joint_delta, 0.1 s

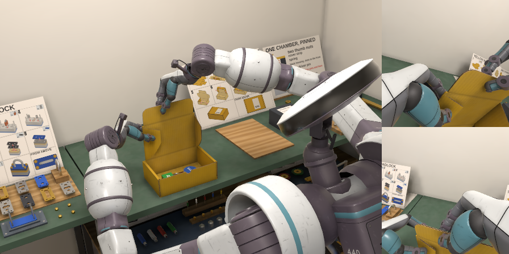R joints 125 27 -75 89 67 -70 74, 868 77 1152, 2 43 -90, 100 -3 1, 0, tips 23 47 153, 31 63 155, 7 65 155. L joints 75 27 -13 91 72 -70 42, 870 138 1052, -3 -87 -50, -100 4 1, 7, tips 22 -45 151, 29 -71 152, 6 -74 153. Torso joints 379. Base. Camera -561 690 1849, 80 -40 -45, -47 -88 -5

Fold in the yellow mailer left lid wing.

R496498497498498501500500t499527489i497480491m499490495 L501500500496501500498493t501491498i500504500m500502500 B500500500
